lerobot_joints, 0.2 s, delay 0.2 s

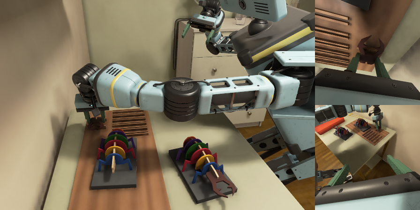R joints 89 57 -7 138 -72 85 0, 382 -186 268, 32 73 -60, 94 -31 13, 110. L joints 122 26 -82 45 97 -81 -53, 722 241 41, 11 -29 -95, 95 33 1, 43. Torso joints 267. Base. Camera 369 927 519, 15 -86 -49, -98 -17 1
{"right_j1.pos": 89.4, "right_j2.pos": 56.7, "right_j3.pos": -7.4, "right_j4.pos": 138.1, "right_j5.pos": -71.7, "right_j6.pos": 85.0, "right_j7.pos": 0.1, "right_grip.pos": 100, "left_j1.pos": 122.1, "left_j2.pos": 25.9, "left_j3.pos": -81.7, "left_j4.pos": 44.7, "left_j5.pos": 97.0, "left_j6.pos": -81.3, "left_j7.pos": -53.2, "left_grip.pos": 39, "t1.pos": 267.5, "forward.pos": 0.0, "left.pos": 0.0, "turn_left.pos": 0.0}

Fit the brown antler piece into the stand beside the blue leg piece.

{"right_j1.pos": 89.2, "right_j2.pos": 56.8, "right_j3.pos": -7.4, "right_j4.pos": 138.2, "right_j5.pos": -71.8, "right_j6.pos": 85.0, "right_j7.pos": 0.0, "right_grip.pos": 100, "left_j1.pos": 129.7, "left_j2.pos": 24.6, "left_j3.pos": -81.9, "left_j4.pos": 42.3, "left_j5.pos": 99.3, "left_j6.pos": -88.2, "left_j7.pos": -52.5, "left_grip.pos": 29, "t1.pos": 268.2, "forward.pos": 0.2, "left.pos": 0.0, "turn_left.pos": 0.0}
